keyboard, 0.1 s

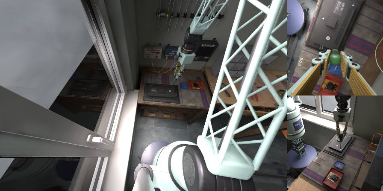R 309 638 637, 0 100 0, -17 0 99, 30. Camera 882, 0 84 54, 100 0 0

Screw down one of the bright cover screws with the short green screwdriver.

> w1 e9 x30
